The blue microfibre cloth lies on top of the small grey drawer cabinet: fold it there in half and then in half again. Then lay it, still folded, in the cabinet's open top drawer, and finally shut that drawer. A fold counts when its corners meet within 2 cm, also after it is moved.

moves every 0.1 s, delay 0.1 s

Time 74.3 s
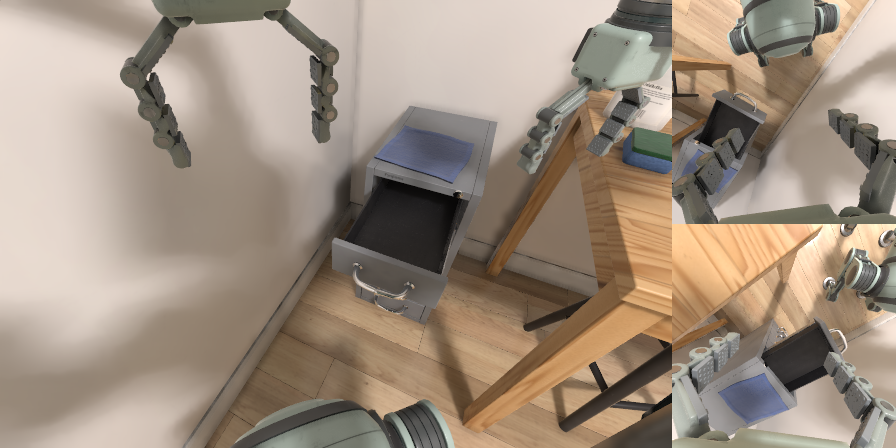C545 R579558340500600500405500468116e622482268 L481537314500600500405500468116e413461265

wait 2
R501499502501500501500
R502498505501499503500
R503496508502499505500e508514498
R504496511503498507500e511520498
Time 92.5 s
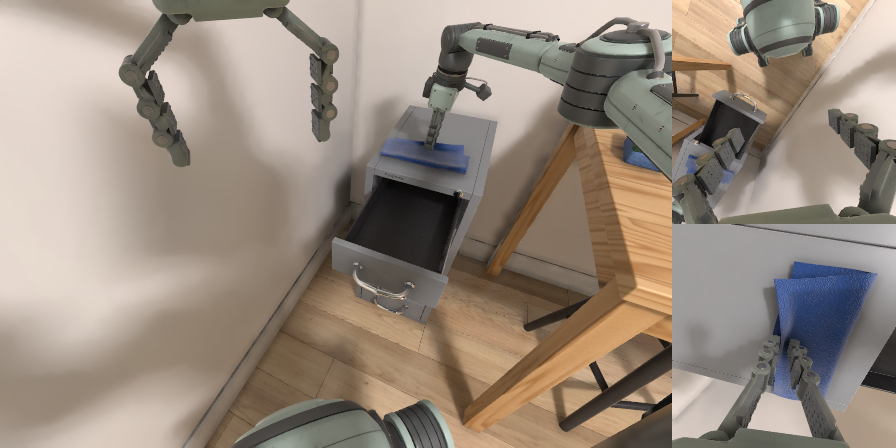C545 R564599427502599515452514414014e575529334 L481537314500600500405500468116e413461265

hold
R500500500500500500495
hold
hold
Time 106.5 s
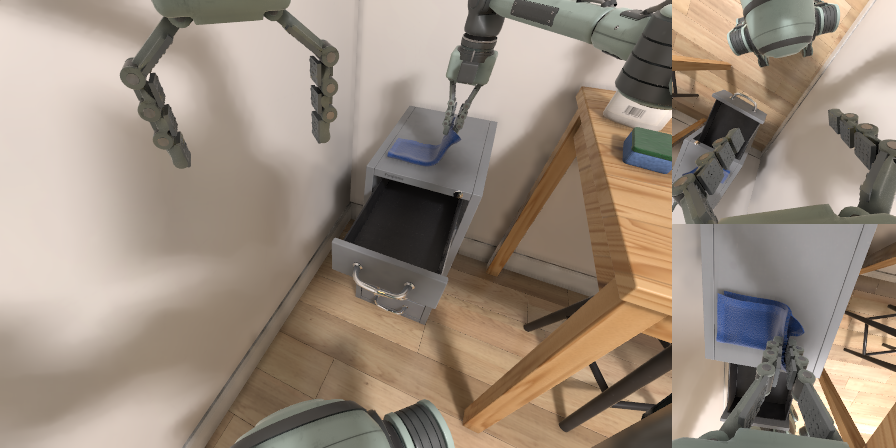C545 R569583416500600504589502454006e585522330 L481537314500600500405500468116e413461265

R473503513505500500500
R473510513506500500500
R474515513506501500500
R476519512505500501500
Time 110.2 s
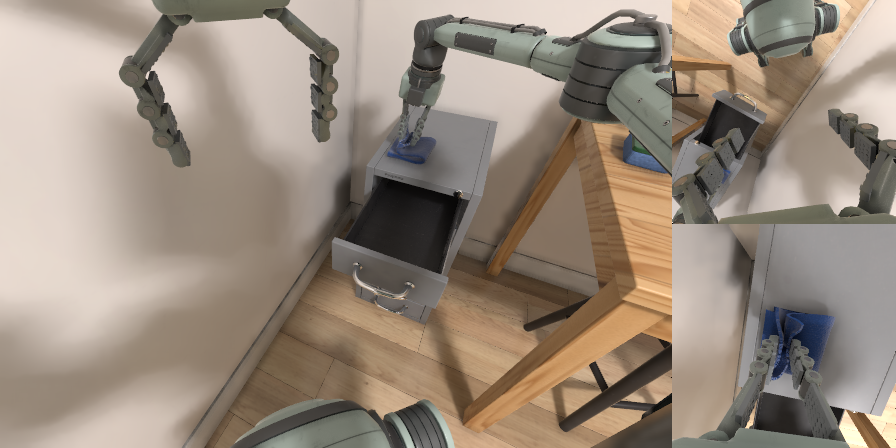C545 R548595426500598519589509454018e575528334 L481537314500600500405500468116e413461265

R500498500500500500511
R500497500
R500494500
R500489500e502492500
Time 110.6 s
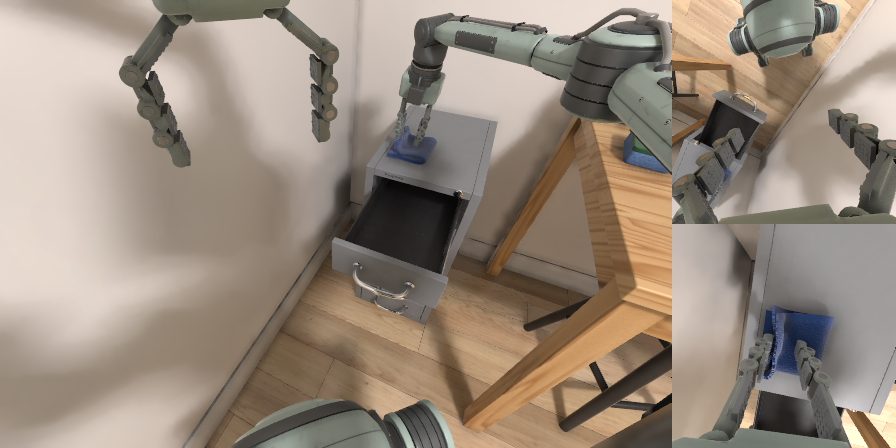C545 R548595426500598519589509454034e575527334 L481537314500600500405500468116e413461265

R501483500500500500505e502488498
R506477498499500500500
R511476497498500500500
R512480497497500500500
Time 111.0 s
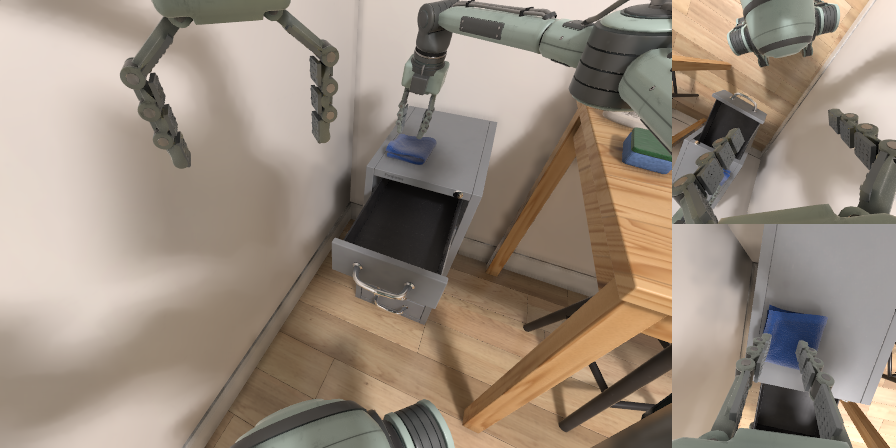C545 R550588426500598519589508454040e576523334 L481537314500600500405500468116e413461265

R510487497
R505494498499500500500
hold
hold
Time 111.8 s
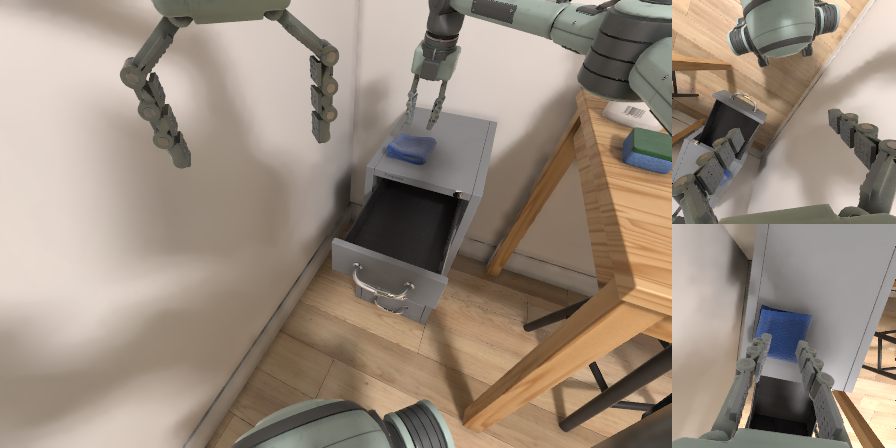C545 R553584425502599516589506454040e577521334 L481537314500600500405500468116e413461265

R492528505500500495500
R494529503500500496500
R497528502500500498500
R499521501
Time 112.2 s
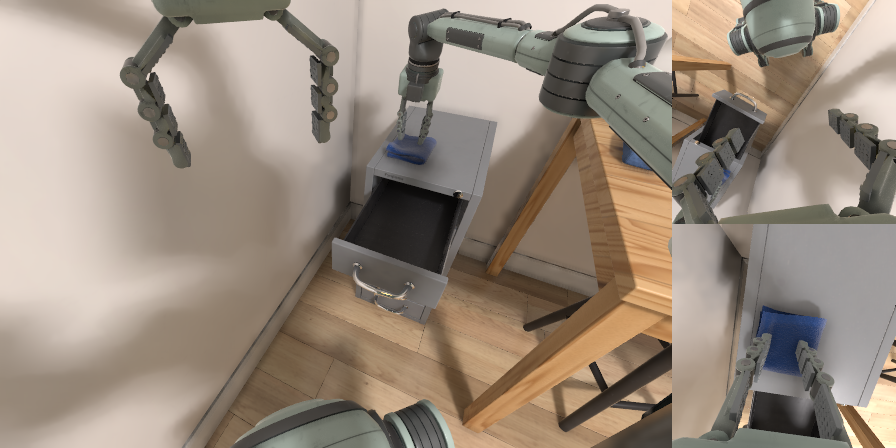C545 R550596427508599515589500454040e569527336 L481537314500600500405500468116e413461265

R499513501
R500507500
hold
hold
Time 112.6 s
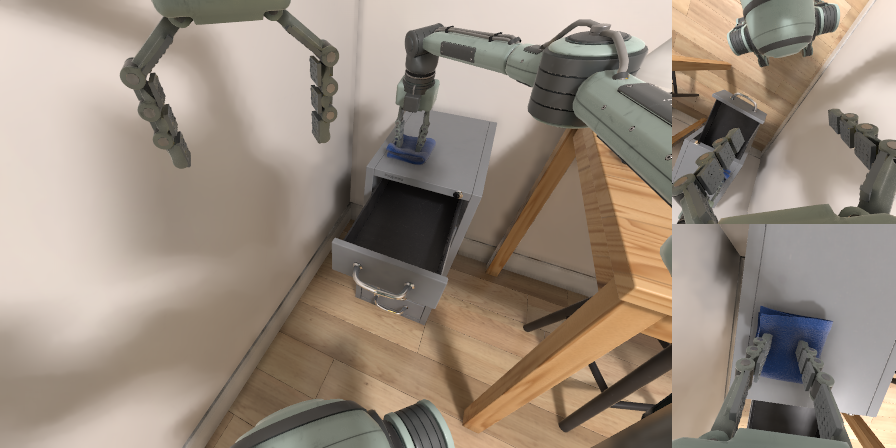C545 R550600427508598516589500454040e567530336 L481537314500600500405500468116e413461265

R500505500500500500490
R500505500500500500490
R500505499499500500490
hold
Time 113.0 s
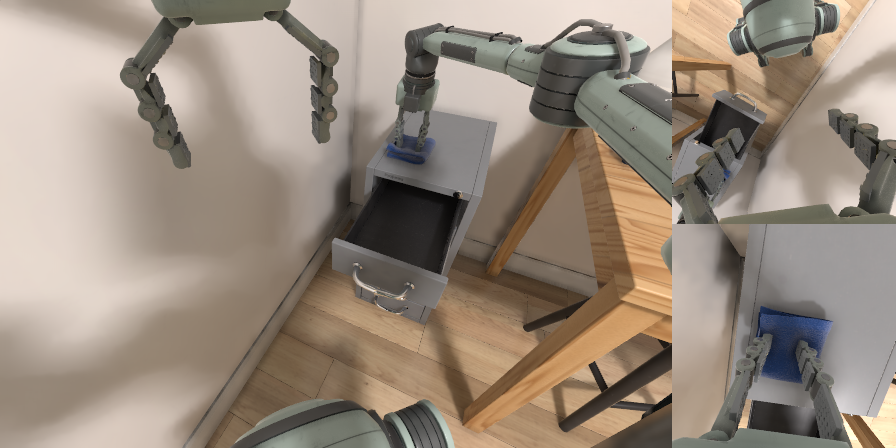C545 R550600427508598516589500454036e568530336 L481537314500600500405500468116e413461265

R500505500500500500490
R500505500500500499490
R501505499499500499490
R501505499499500500490
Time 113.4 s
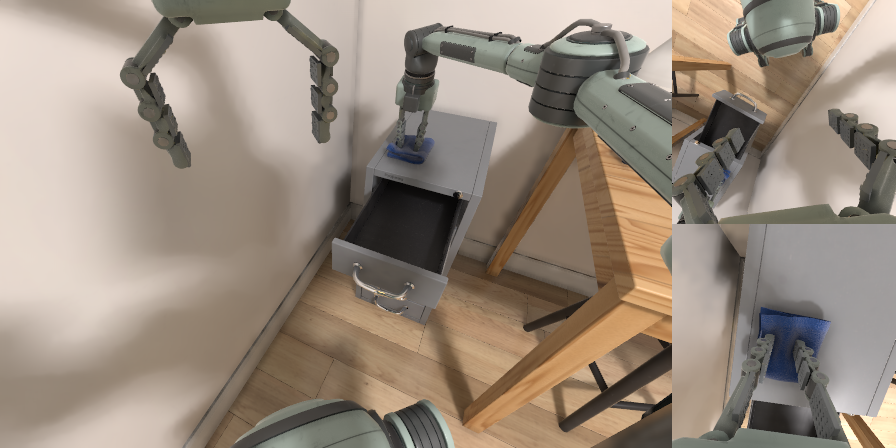C545 R550599427508598516589500454029e568530336 L481537314500600500405500468116e413461265

R500505500500500500490
R500505500500500500490
R500505499499500500491
R501505499499500500492
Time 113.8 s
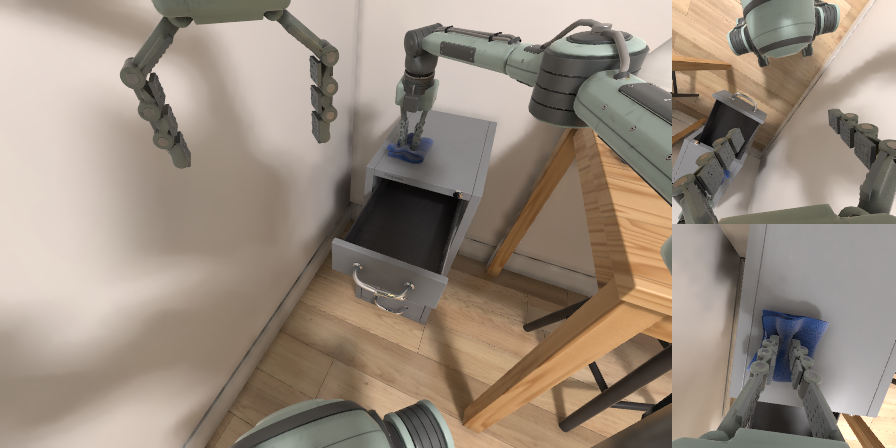C545 R550600427508598516589500454016e568530336 L481537314500600500405500468116e413461265

R500505499499500500492
R500505499499500500493
R500505499500500500493
hold
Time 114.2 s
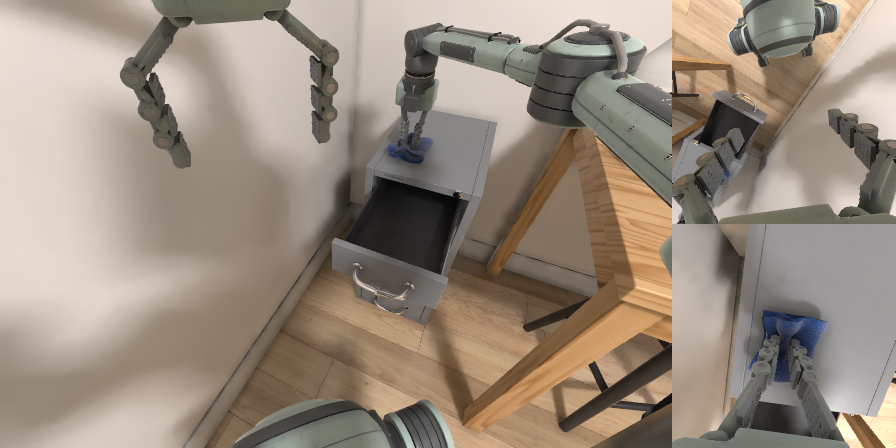C545 R550600427508598516589500454014e567530336 L481537314500600500405500468116e413461265

R500505499499500500500
hold
hold
hold
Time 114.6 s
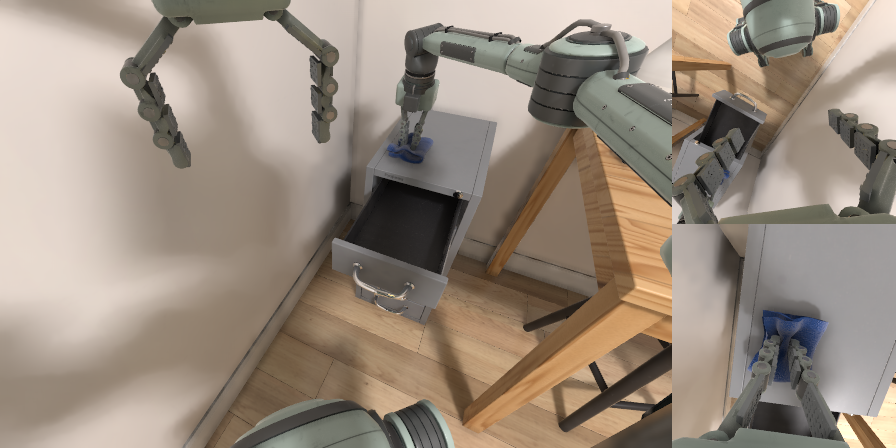C545 R550600427508598516589500454014e567530336 L481537314500600500405500468116e413461265

hold
R499496496 L500492501
R498486492e513487498 L500483501
R497475485 L500474500
R495469479497500501500 L500468500
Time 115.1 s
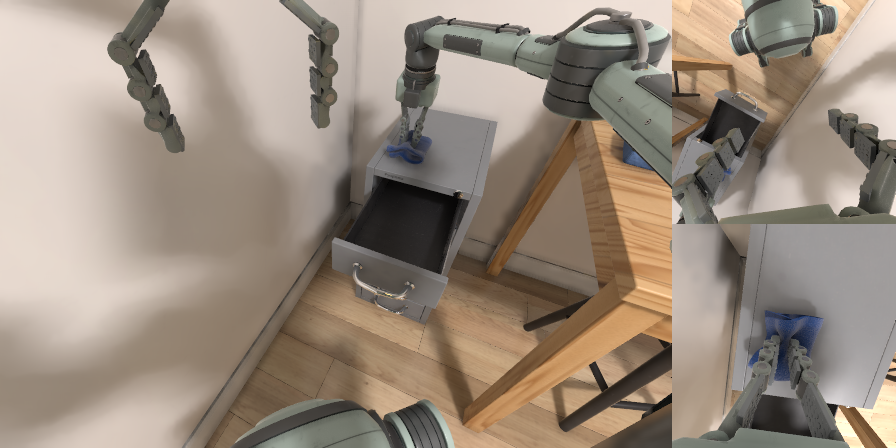C545 R549595425508598515589500454013e570527335 L481532314500600500405500468116e413460264

R492476470494499503500 L501466500e505492492
R489487461492499504500 L500469500e506492492
R489493457492499504500 L500476500e504495495
R489495457491499504500 L500484500e503497497
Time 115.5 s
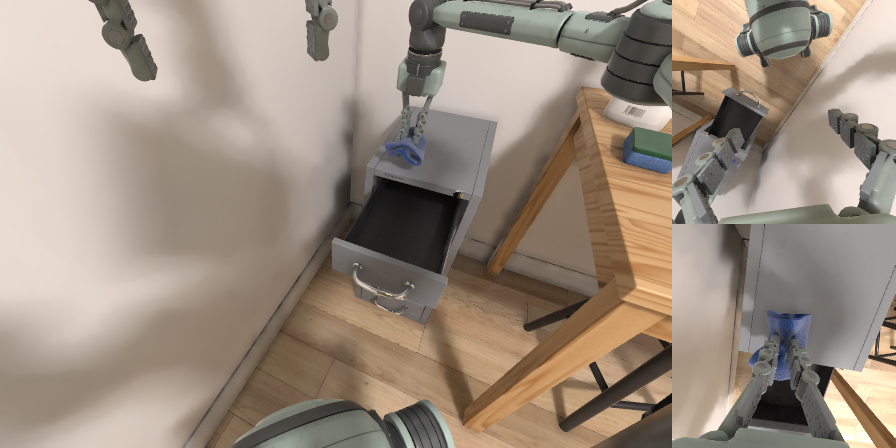C545 R545587410504600508589500454013e582522331 L481518314500600500405500468116e415457260

R488500458493500503500 L500493500
R488505458496500502500
R489509458e522501488
R489511459e519501489
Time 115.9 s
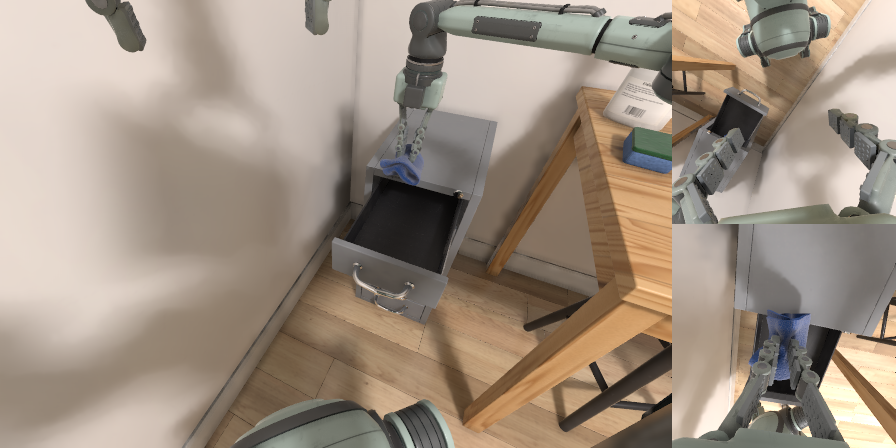C545 R539588391501600501589500455013e592522326 L481515314500600500405500468116e416456260

R489512461e514501491
R490512464
R492509472
R495505481
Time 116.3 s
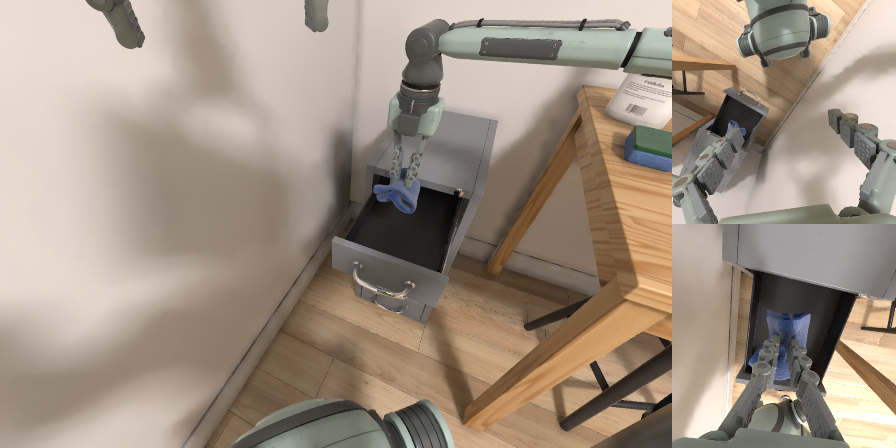C545 R535592375500600501589500455013e600521321 L481514314500600500405500468116e416456259

R497503490
R499501497
hold
hold
hold
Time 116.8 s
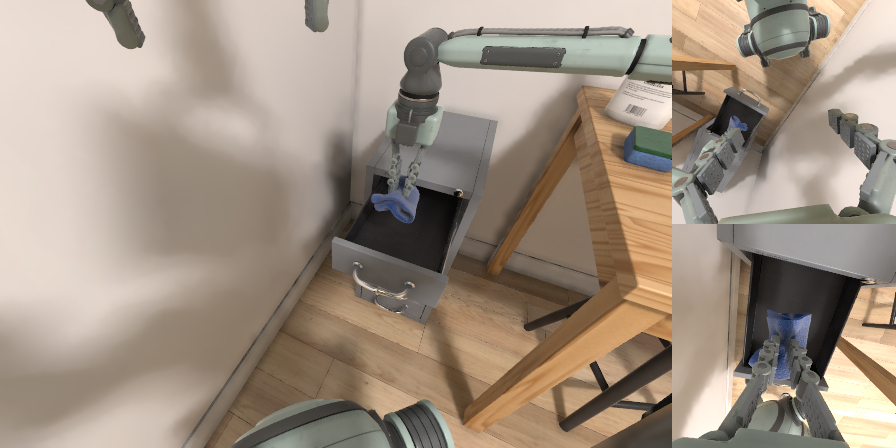C545 R534593371500600500589500455013e601522321 L481514314500600500405500468116e416456260

hold
R500509500
R500519500
R500528500 L500500500
R500533500
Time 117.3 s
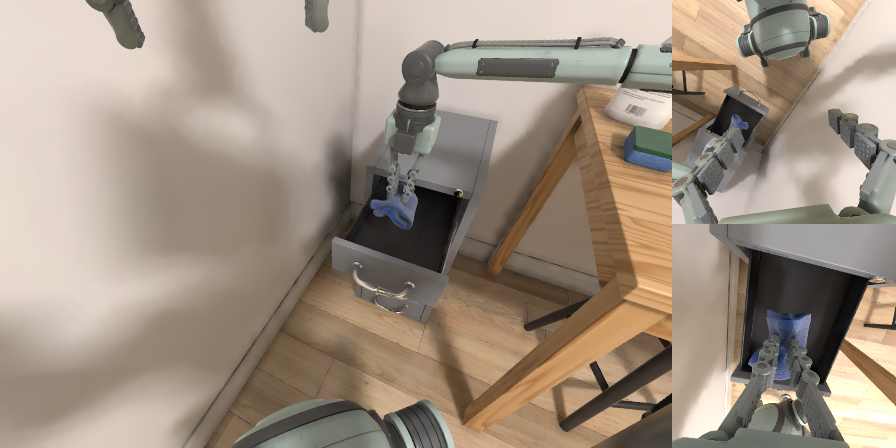C545 R534599371500600500589500455013e601524321 L481514314500600500405500468116e416456260

R501536499
R502536499e498510501
R504534498e498507501
R507530497500500500500e500510499
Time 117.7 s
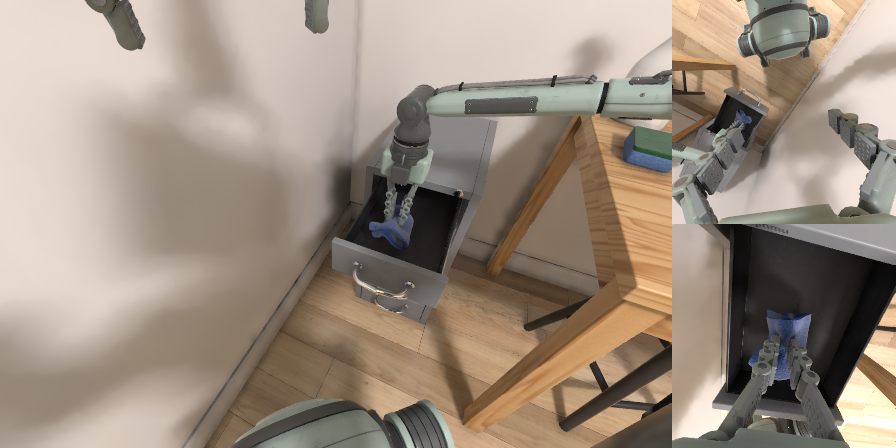C545 R534615371500600500589500455013e599529322 L481514314500600500405500468116e416456259

R507523496e503510497
R506514497e504504497
R503507498
hold
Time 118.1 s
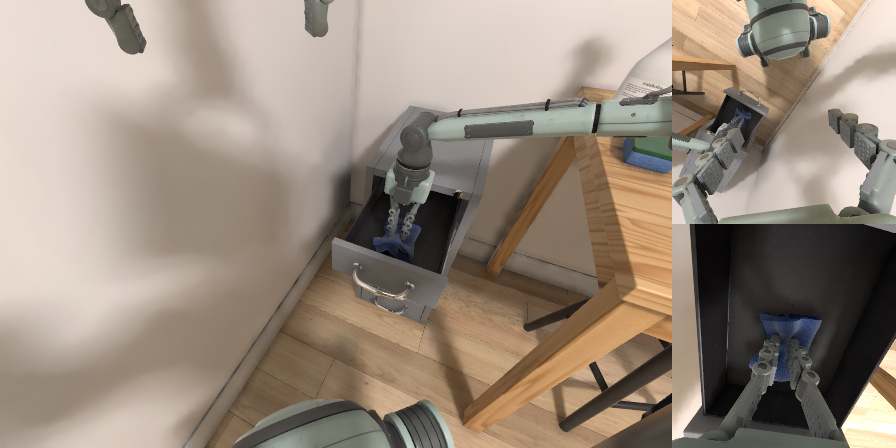C545 R537624370500600500589500455013e600533321 L481515314500600500405500468116e415456260

hold
hold
R502501499500500500510
R503501498500500500522
R504501497
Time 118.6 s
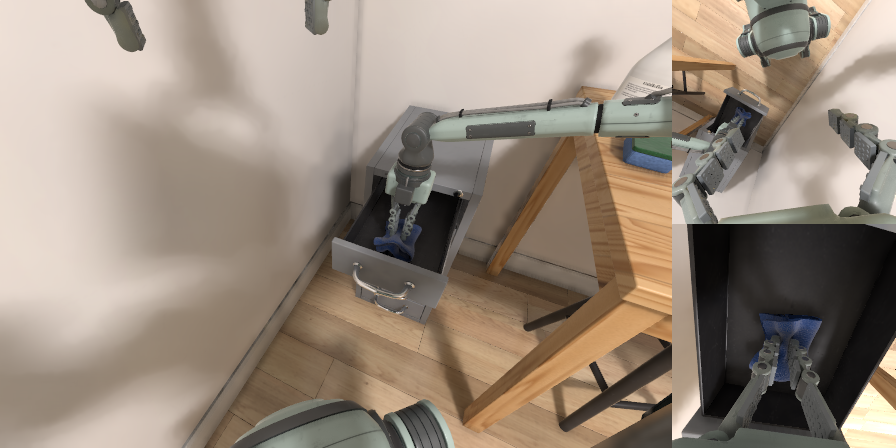C545 R537624370500600501589500454013e600533321 L481514314500600500405500468116e416456260

R504501497499500500537
R505501498
R505501498
hold
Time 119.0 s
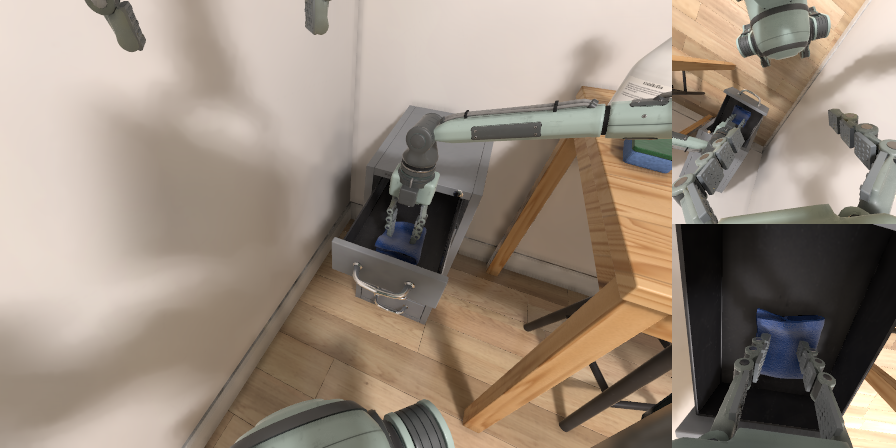C545 R539624369500600500589500455048e602533320 L481514314500600500405500468116e416456260

R501499499
R500492500
R500483500
R500473500
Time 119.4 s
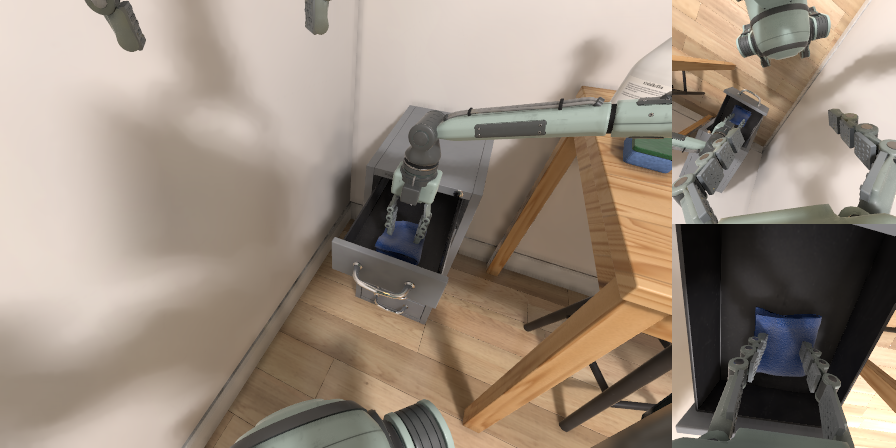C545 R540621368500600500589500455050e603532319 L481514314500600500405500468116e416456260

R500467500
R500465501
R500468500e502488499
R500475501e502489500
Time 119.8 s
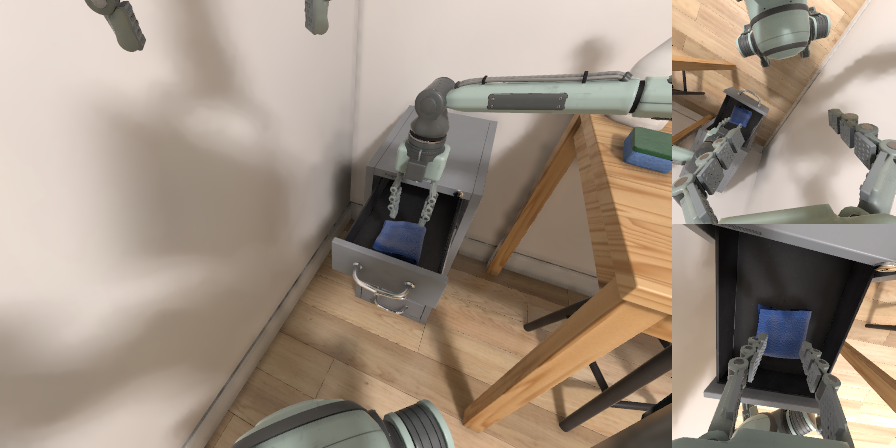C545 R540607368500600500589500455050e605528317 L481514314500600500405500468116e416456260

R500484500
R500492500
hold
hold
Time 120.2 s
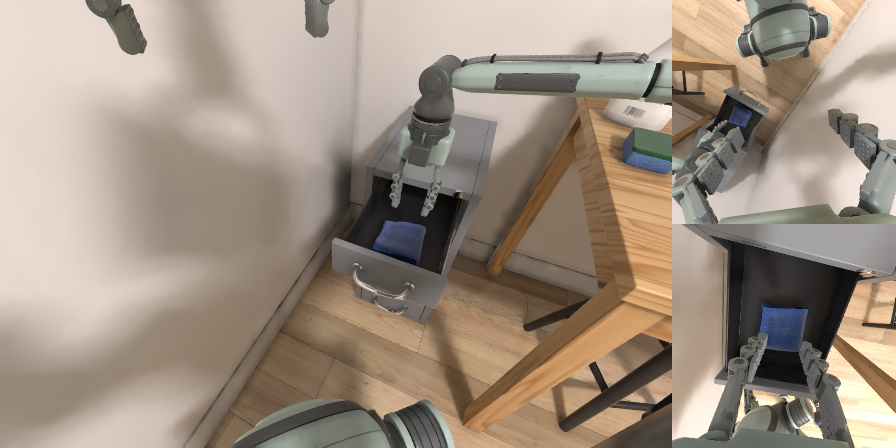C545 R540601368500600500589500455050e606525317 L481515314500600500405500468116e415456260

hold
hold
R501499509498500501500
R503497519495500502500
R505495530493500503500
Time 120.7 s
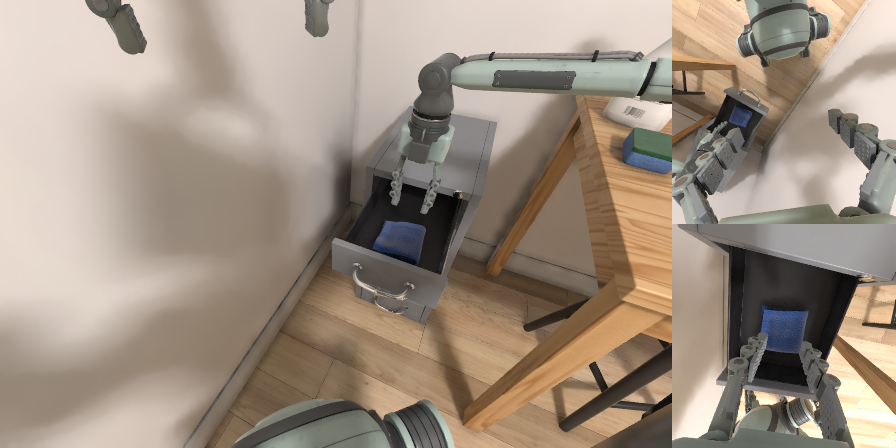C545 R540601371499600497589500455050e605525318 L481515314500600500405500468116e415456260

R505494538491500504500
R506493541491500505500
R506494538492500505500
R504495529494500503500
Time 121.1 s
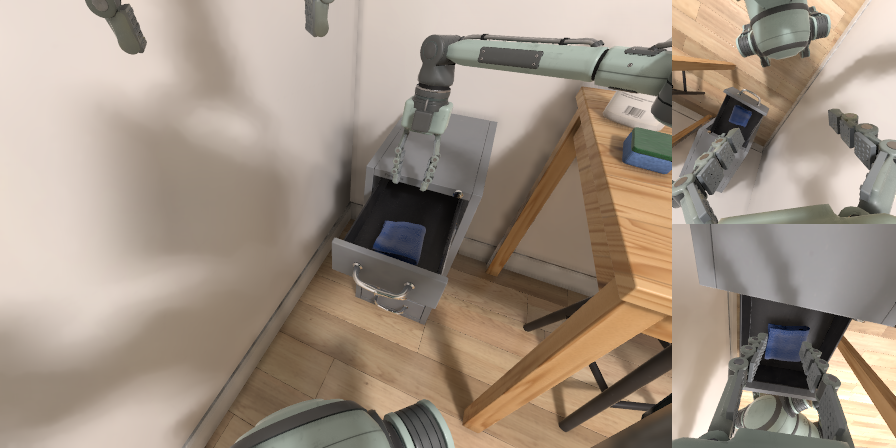C545 R543598388492598484589500455050e595527325 L481515314500600500405500468116e415456260

R502497519496500502500
R502498510
R501500503
hold
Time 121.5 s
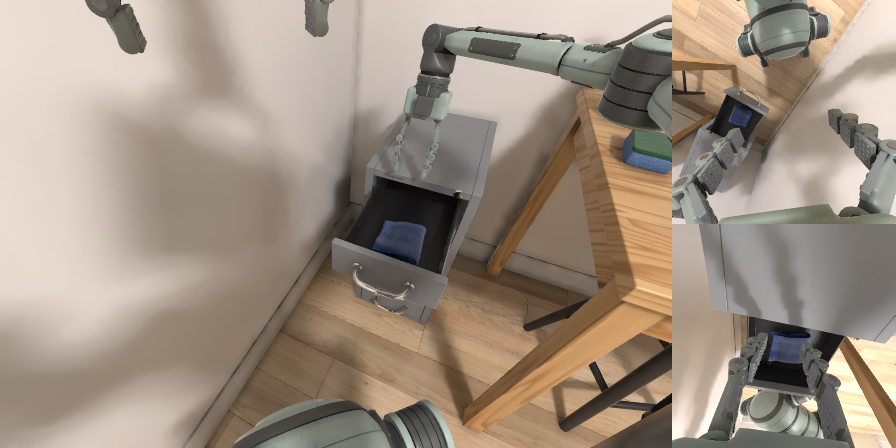C545 R544597395489597478589500455050e584528330 L481515314500600500405500468116e415456260

hold
R497500492501500499496e508494497
R493500481503500498488
R490500470504500498500
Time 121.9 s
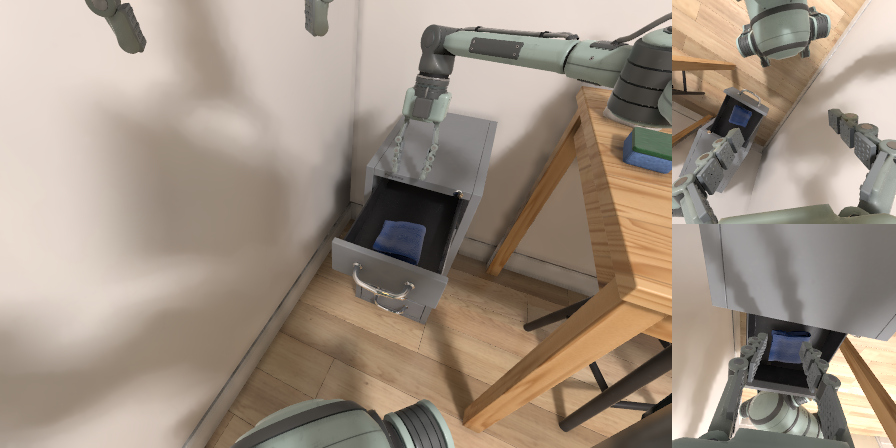C545 R543597392490597479589499455050e586527330 L481515314500600500405500468116e415456260

R487500462505500498479
R484500457506500497500
R483500454506500497481
R483500453506500497500
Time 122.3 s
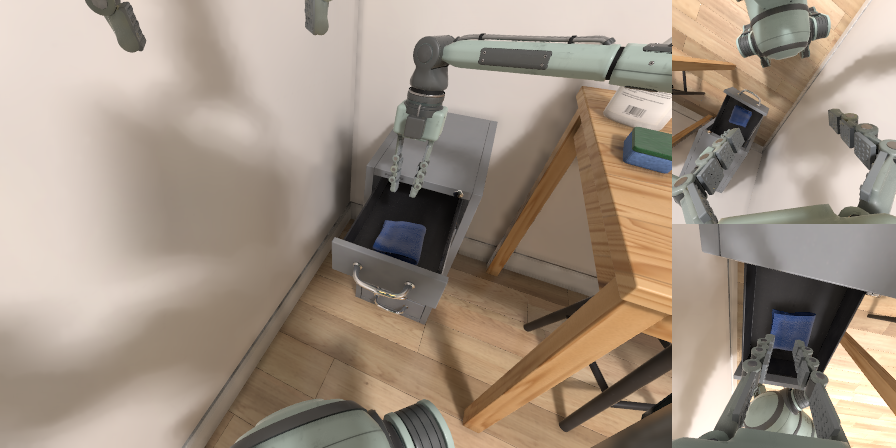C545 R536597375495599489589500455027e598525323 L481514314500600500405500468116e416456260

R483500452505500497488e513494490
R482500452505500497500
R482500452506500497485
R483502452506500497500
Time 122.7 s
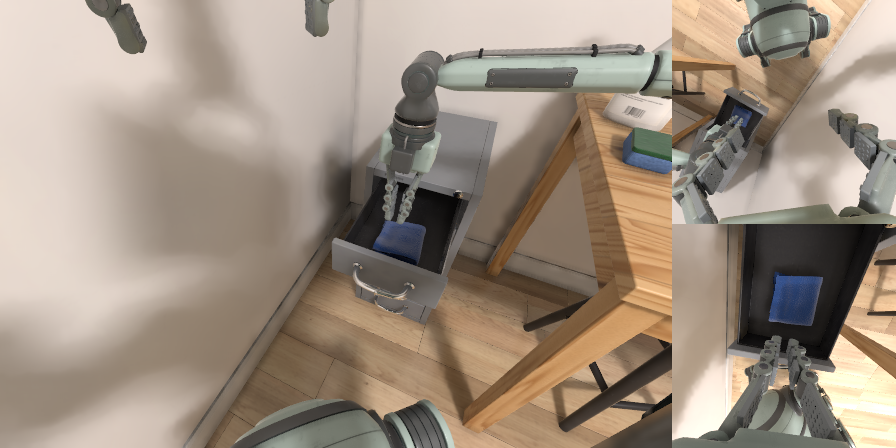C545 R528597353499600499589500455010e604523318 L481515314500600500405500468116e416456260

R483502453505500497500
R481508454505500497500
R480516456505500497500
R481521459505500497500e472507520
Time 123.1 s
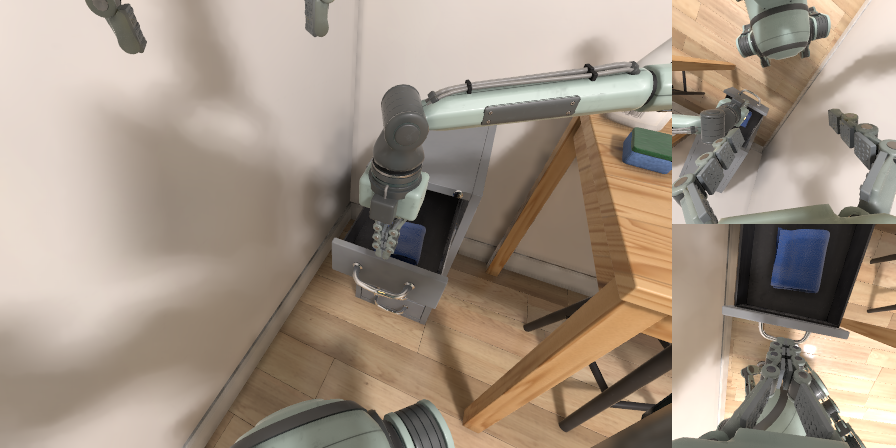C545 R520600333504600509589500455000e602524320 L481515314500600500405500468116e416456260

R482526463505500497500e466511520
R488535475504500498500e472518515
R494542488
R500540499
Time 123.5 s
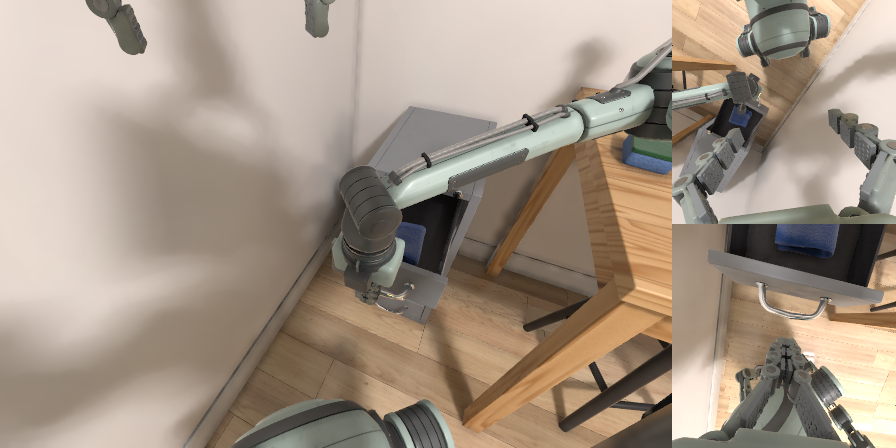C545 R513614319509598516589499455000e589530328 L481515314500600500405500468116e416456260

R504531507
R508517515
R510506521
R511501523
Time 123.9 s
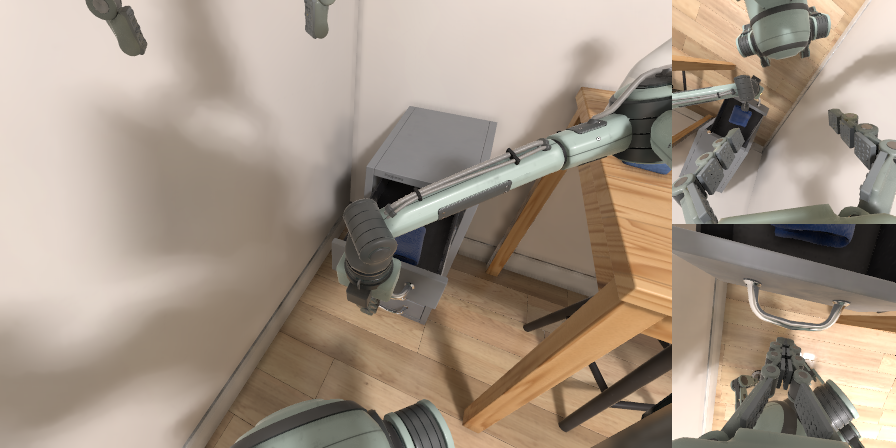C545 R516625323509598515589499455000e589537328 L481515314500600500405500468116e415456260

R512500524
R515500530
R517499534
R519499538
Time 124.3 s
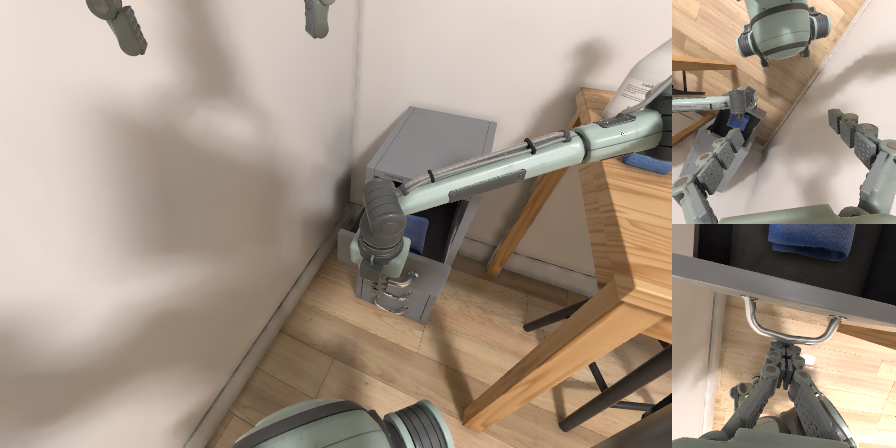C545 R521625335508599515589500455000e595535324 L481515314500600500405500468116e415456260

R520499541e510492494
R521499543
R521499542
R521499542
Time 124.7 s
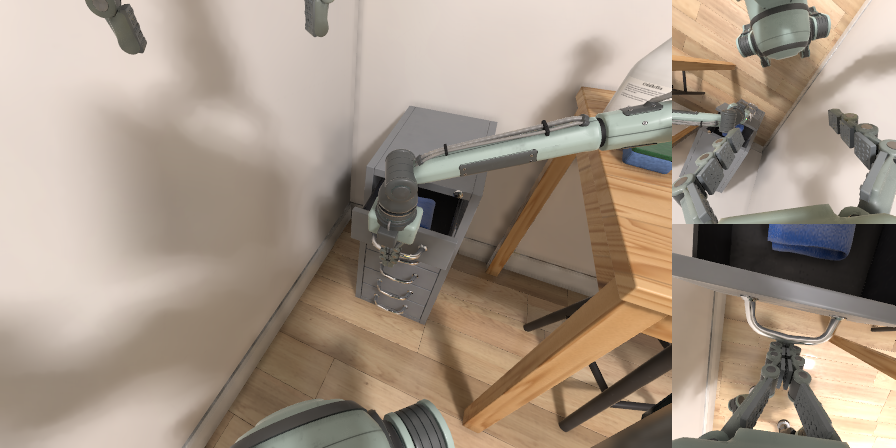C545 R530625352508599515589500455000e600531321 L481515314500600500405500468116e415456260

R520499541
R518499536
R515499529
R511499522
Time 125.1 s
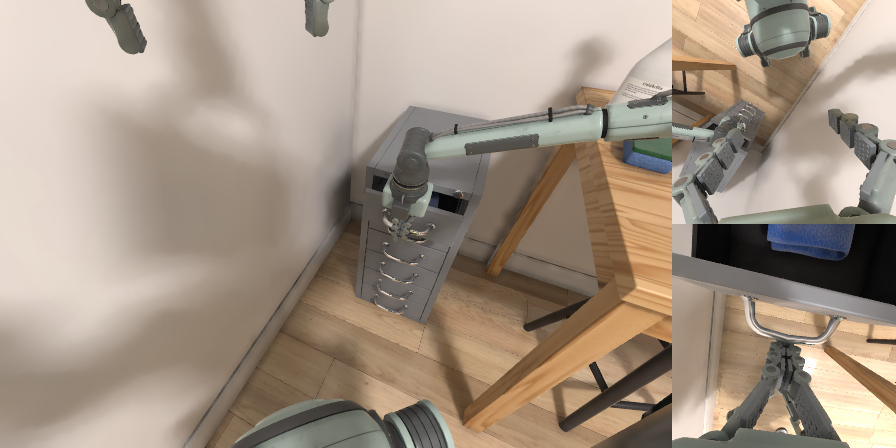C545 R538625368508599515589500455000e601531320 L481515314500600500405500468116e415456260

R509499518
R508499516
R508499516
R507499514
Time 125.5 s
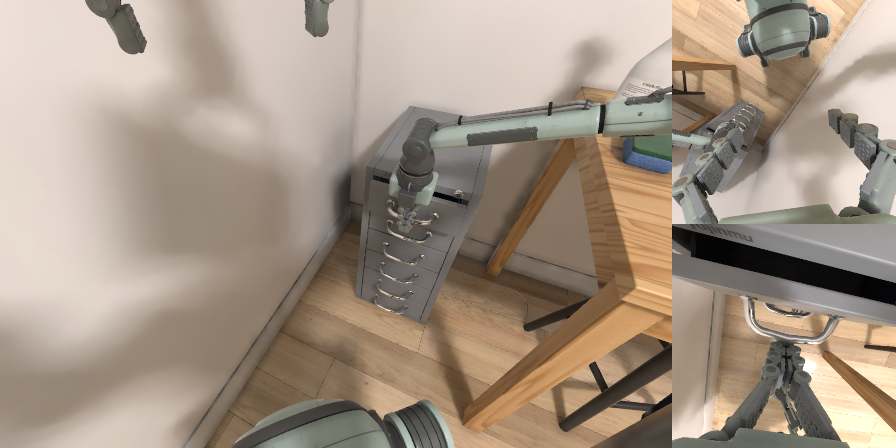C545 R542625376508599515589500455000e601531321 L481515314500600500405500468116e415456260

R506499512e496497503
R503499507
hold
hold
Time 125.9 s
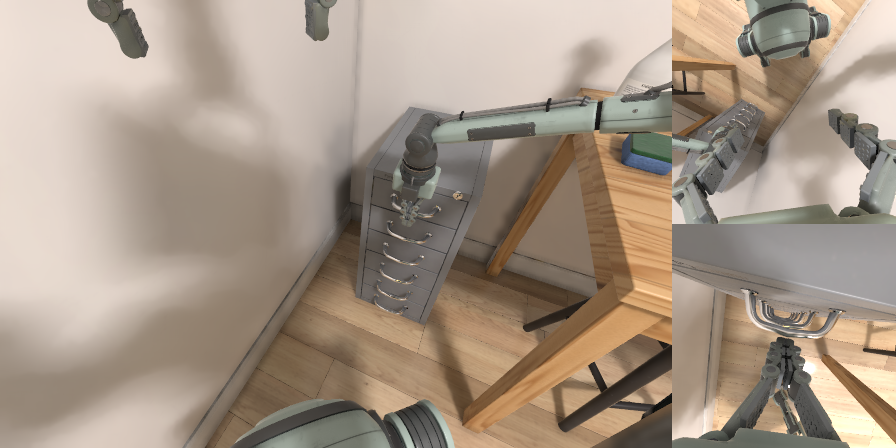C545 R544625380508598515589500455000e600531321 L481515314500600500405500468116e415456260

hold
R496497492500500500510
R491494484500500500531
R487488477
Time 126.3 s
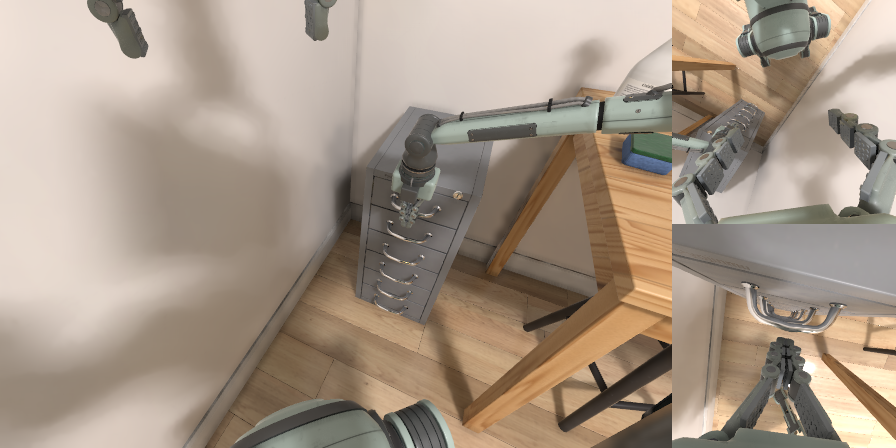C545 R543624378508598515589500455000e600531321 L481515314500600500405500468116e415456260

R485483471500500500540
R484477467500500500540
R484473467500500500540
R485474470499500500540
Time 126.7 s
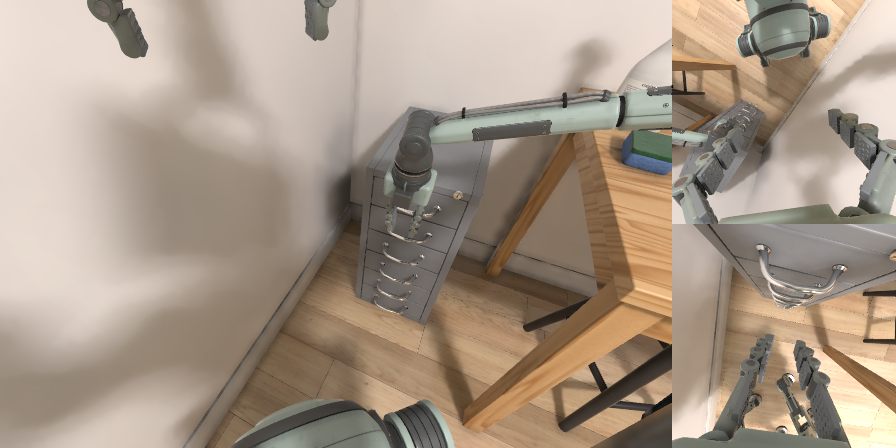C545 R536616365508598516589500455040e603528319 L481515314500600500405500468116e415456260

R487478474499500500540
R490484480499500500540
R493489487499500500540
R497495493499500500527
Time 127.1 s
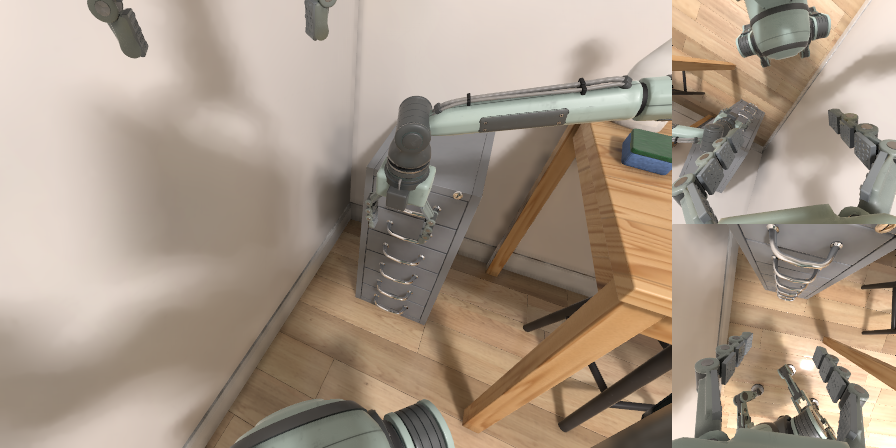C545 R531607355508598516589500455096e604526318 L481515314500600500405500468116e415456260

hold
R500500500
Re498496501
hold
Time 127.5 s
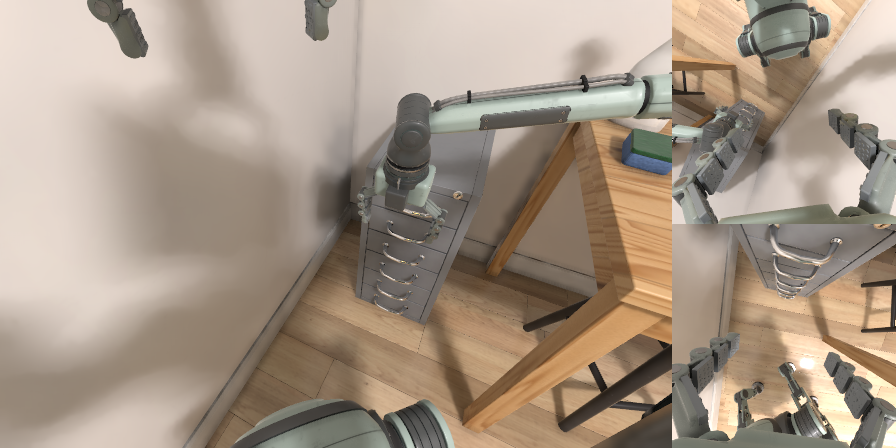C545 R530606353508598515589500455116e604525318 L481515314500600500405500468116e415456260

hold
hold
hold
hold
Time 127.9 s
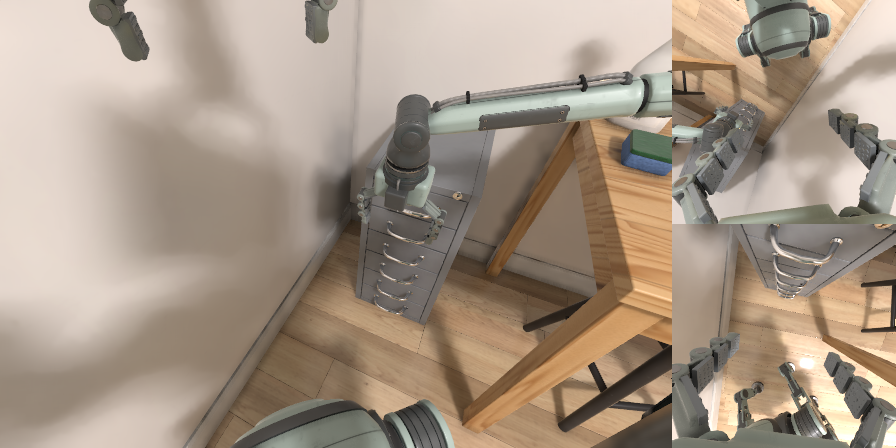C545 R530606353508598515589500455116e604525319 L481516314500600500405500468116e415456260

hold
hold
hold
hold
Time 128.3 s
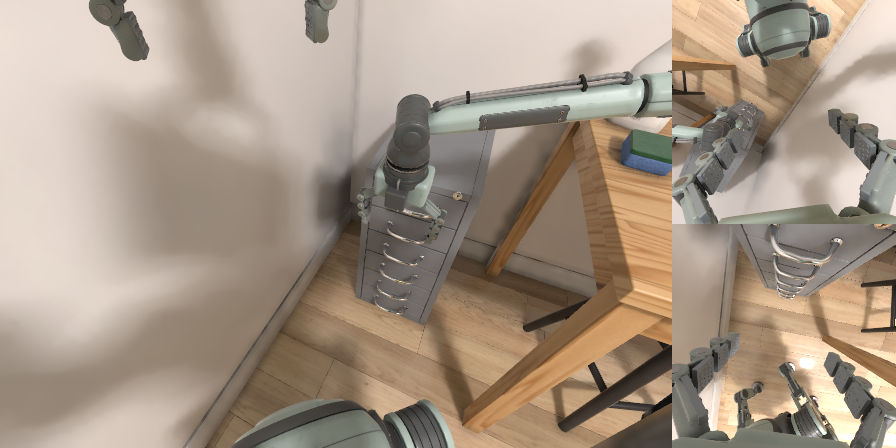C545 R530606353508598515589500455116e604525319 L481516314500600500405500468116e415456260

done
